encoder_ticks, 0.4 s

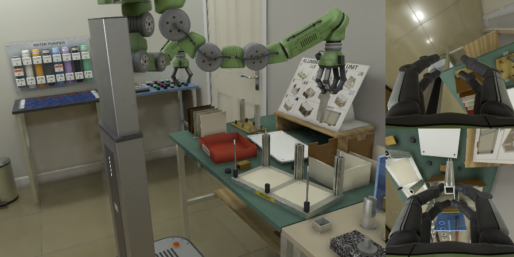R joints 28 43 32 42 105 163 84, 585 -469 311, -3 -2 -100, 99 -11 -3, 14, tips 18 -15 147, 18 15 147, -18 8 143, -18 -5 143. L joints 39 -20 89 44 119 149 -132, 403 451 239, 0 0 -100, 85 -53 0, 40, tips 18 28 147, 18 -28 147, -18 -28 147, -18 27 146. Torso joints 822. Base. Camera -483 -1424 621, 42 85 -30, 88 -46 -6
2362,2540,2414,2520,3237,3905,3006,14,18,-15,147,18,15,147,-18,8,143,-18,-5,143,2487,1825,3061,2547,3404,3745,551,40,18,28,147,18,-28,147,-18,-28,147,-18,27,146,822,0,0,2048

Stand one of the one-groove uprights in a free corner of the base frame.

2486,2529,2488,2431,3173,3930,3081,0,18,-6,143,18,2,142,-18,5,142,-18,-3,142,2486,1825,3060,2547,3404,3745,551,39,18,28,146,18,-28,146,-18,-28,146,-18,28,146,822,0,0,2048
